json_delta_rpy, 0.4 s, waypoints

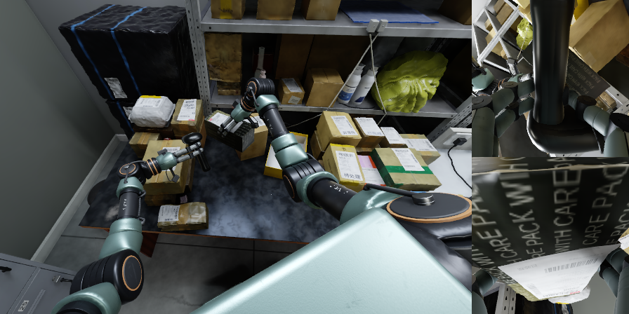R 677 -275 1030, 37 31 -87, -45 88 12, 84, tips 0 -52 145, 12 48 147, -12 50 147. L 620 -110 1037, 17 -98 -6, 74 17 -65, 35, tips 0 27 145, 12 -25 146, -12 -25 146. Camera 125 -35 1571, 57 -28 -78, -44 -90 0

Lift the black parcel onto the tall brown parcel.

{"right": {"position": {"x": -0.4, "y": 0.0, "z": 1.1}, "grip": 0.55, "thumb": {"thumb_x": 0.0, "thumb_y": 17.3, "thumb_z": -0.9}, "index": {"index_x": 0.0, "index_y": -13.6, "index_z": -0.3}, "middle": {"middle_x": 0.0, "middle_y": -14.1, "middle_z": -0.3}}, "left": {"position": {"x": -0.2, "y": 0.0, "z": 0.6}, "rotation": {"roll": 0.0, "pitch": -0.1, "yaw": 0.0}, "grip": 0.18, "thumb": {"thumb_x": 0.0, "thumb_y": -5.6, "thumb_z": -0.8}, "index": {"index_x": 0.0, "index_y": 2.9, "index_z": 0.4}, "middle": {"middle_x": 0.0, "middle_y": 2.5, "middle_z": 0.3}}}
